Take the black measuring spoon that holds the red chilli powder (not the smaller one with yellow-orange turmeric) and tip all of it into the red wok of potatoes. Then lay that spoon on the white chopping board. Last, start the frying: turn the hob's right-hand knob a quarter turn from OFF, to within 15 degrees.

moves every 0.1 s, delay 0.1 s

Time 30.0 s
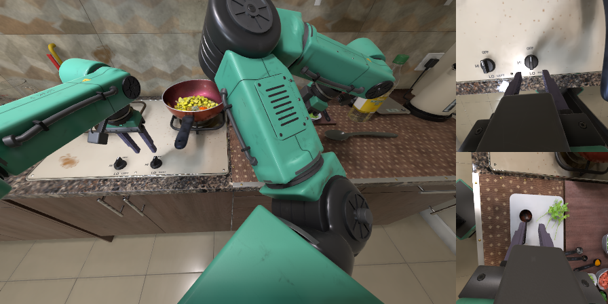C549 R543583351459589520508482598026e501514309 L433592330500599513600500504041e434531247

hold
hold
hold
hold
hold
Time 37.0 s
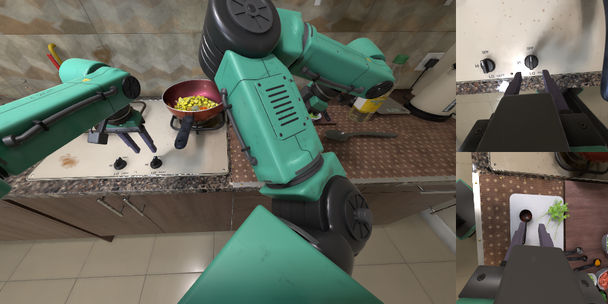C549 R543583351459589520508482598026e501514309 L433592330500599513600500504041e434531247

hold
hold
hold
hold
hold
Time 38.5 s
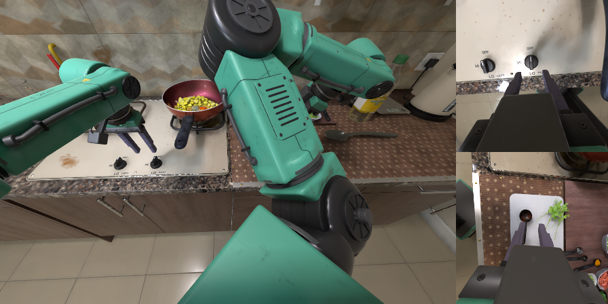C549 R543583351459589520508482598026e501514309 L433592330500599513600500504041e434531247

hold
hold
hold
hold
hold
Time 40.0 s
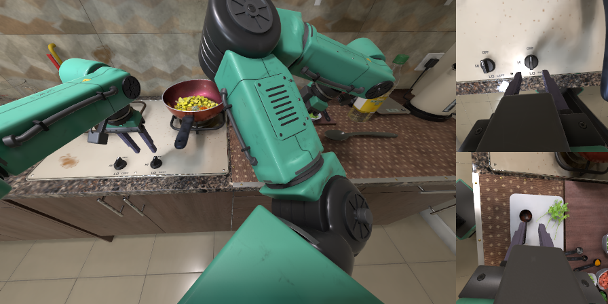C549 R543583351459589520508482598026e501514309 L433592330500599513600500504041e434531247

L499525502498501500493
L498533504497501500500
L498534504498501500500
L499529502
L500520500500500500500
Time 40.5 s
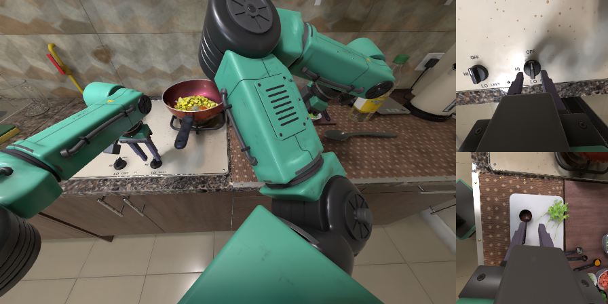C549 R543583351459589520508482598026e501514308 L432606332500600509600499503034e438541252

L500510499
hold
hold
L500499498500500501466
hold
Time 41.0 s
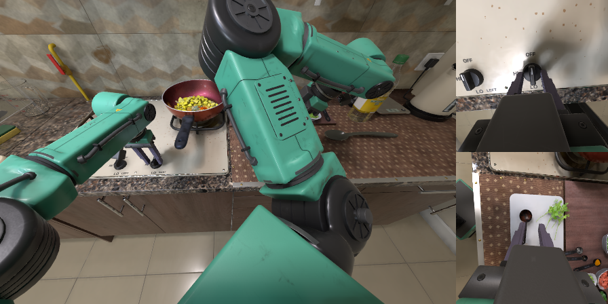C549 R543583351459589520508482598026e501514309 L432610333500600509600499503034e439545253

hold
hold
L499499498500498500500
L499499498500487499500
L499499498501473497500e496504500
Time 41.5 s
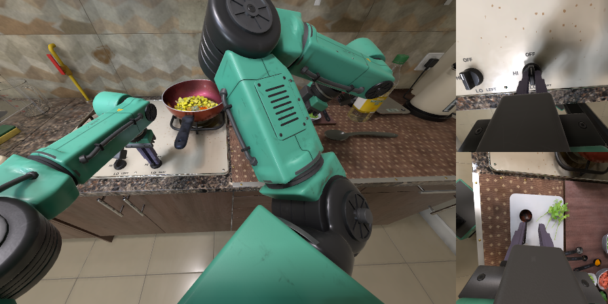C549 R543582351459589520508482598026e501514309 L432610333500600509600500506011e440545254

Re501498499 L499499498501459496500
L499499498501451494500
L499499498502448493500
L498499498502447493500
L498499497502448493500
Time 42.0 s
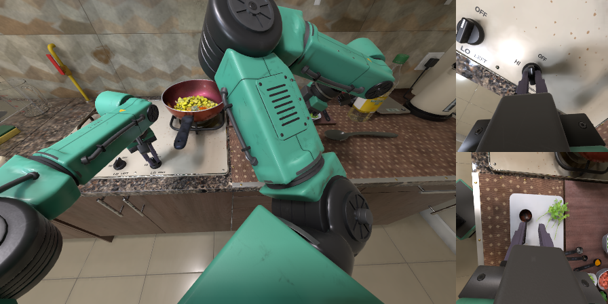C549 R543583350459589520508482598026e501513308 L432610333498600508566496575011e439545253

L498499497502451494500
L498499497502458495500
L498499497502467495522
L498499497502480496500
hold
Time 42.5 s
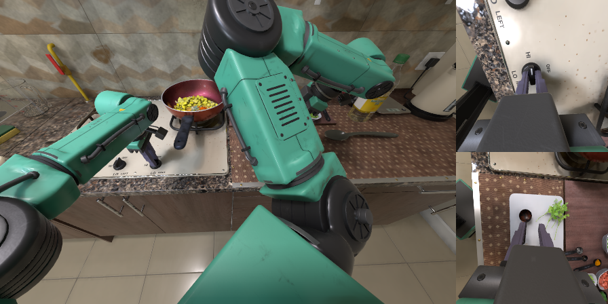C549 R543583350459589520508482598026e501513307 L433610333498600508500492600012e439545253

L498500496
L500498498
R501500500 L502489498
L501478496500500500500
L497468492
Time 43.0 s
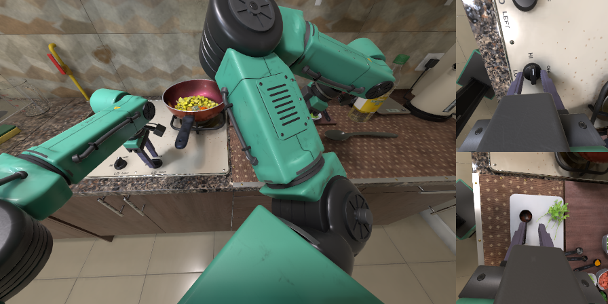C549 R543583351459589520508482598026e502513308 L432607333499600509496491600034e438543253

L494461488
L493458485
L493460485
L494468488
L496477491
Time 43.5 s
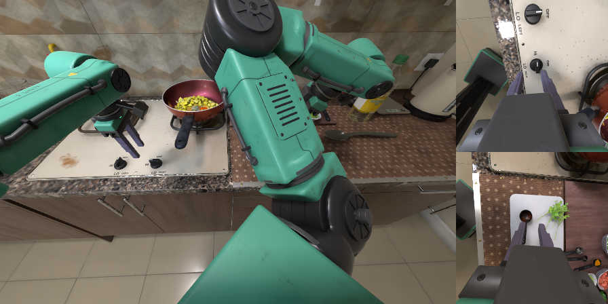C549 R543582351459589520508482598026e502513308 L429587328499600509496491599034e433533248

L498487495
hold
hold
hold
hold
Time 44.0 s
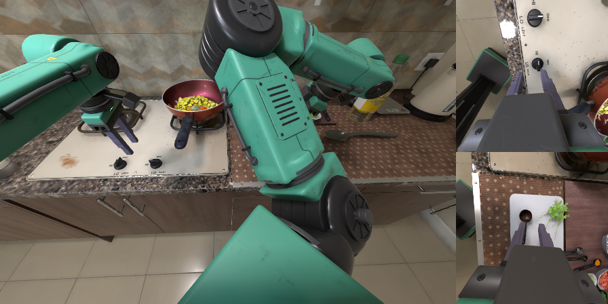C549 R543583351459589520508482598026e502513308 L428583326500600509496491600034e432530246

hold
L501500498
hold
hold
hold
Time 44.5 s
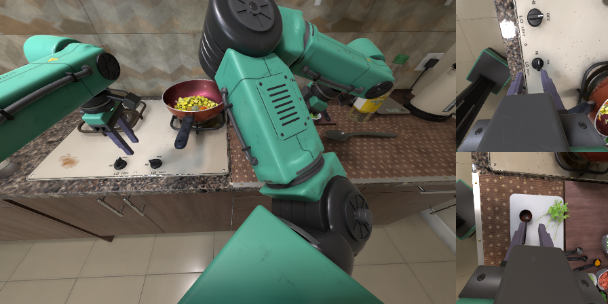C549 R543583351459589520508482598026e502513308 L428583326500600509496491600034e432530246

hold
hold
hold
hold
hold
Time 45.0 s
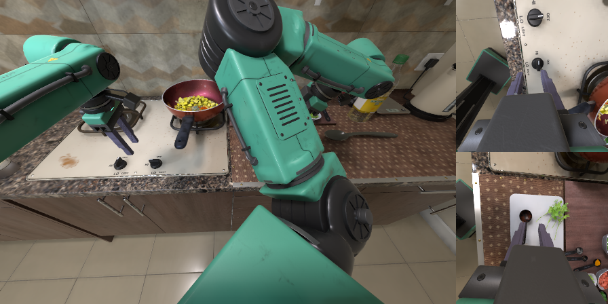C549 R543583351459589520508482598026e502513308 L428583326500600509496491600034e432530246

hold
hold
hold
hold
hold
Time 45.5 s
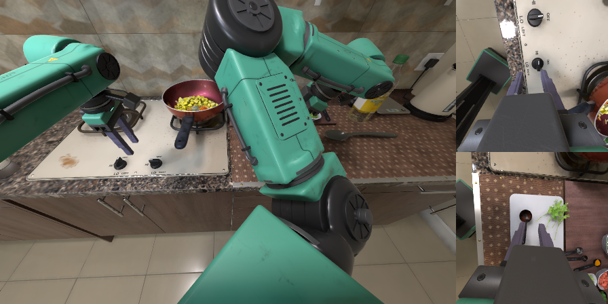C549 R543583351459589520508482598026e502513308 L428583326500600509496491600034e432530246

hold
hold
hold
hold
hold
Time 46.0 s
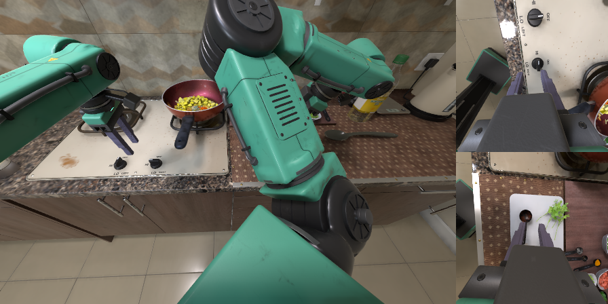C549 R543583351459589520508482598026e502513308 L428583326500600509496491600034e432530246

hold
hold
hold
hold
hold
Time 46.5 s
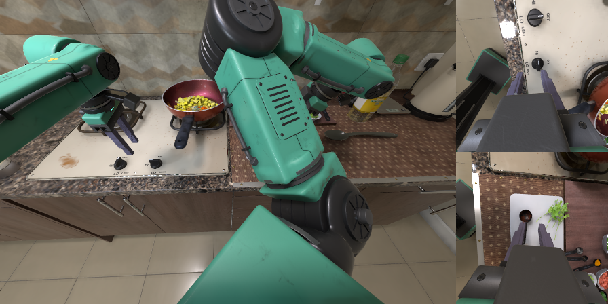C549 R543583351459589520508482598026e502513308 L428583326500600509496491600034e432530246

hold
hold
hold
hold
hold
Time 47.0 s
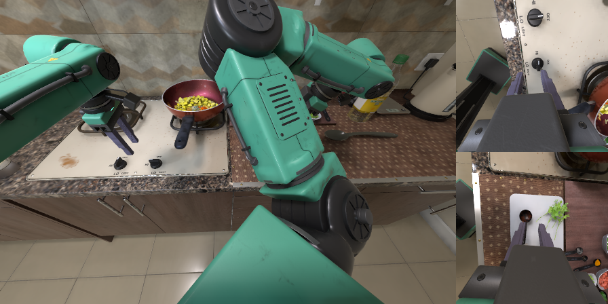C549 R543583351459589520508482598026e502513308 L428583326500600509496491600034e432530246

hold
hold
hold
hold
hold
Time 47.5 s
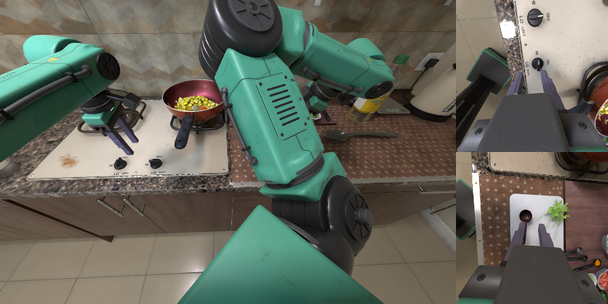C549 R543583351459589520508482598026e502513308 L428583326500600509496491600034e432530246

hold
hold
hold
hold
hold
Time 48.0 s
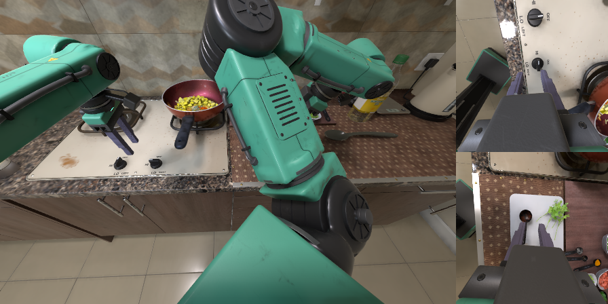C549 R543583351459589520508482598026e502513308 L428583326500600509496491600034e432530246

hold
hold
hold
hold
hold
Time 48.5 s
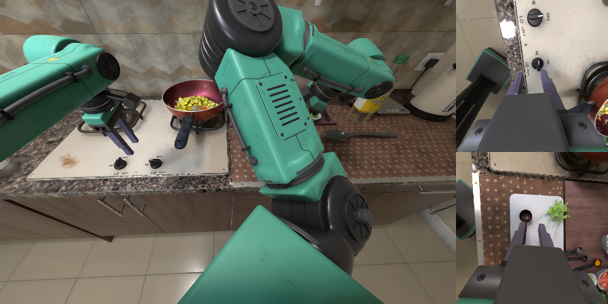C549 R543583351459589520508482598026e502513308 L428583326500600509496491600034e432530246

hold
hold
hold
hold
hold
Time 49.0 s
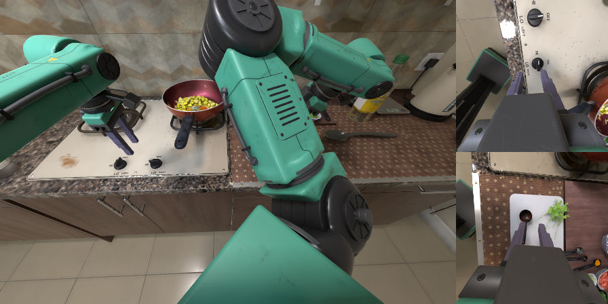C549 R543583351459589520508482598026e502513308 L428583326500600509496491600034e432530246

hold
hold
hold
hold
hold
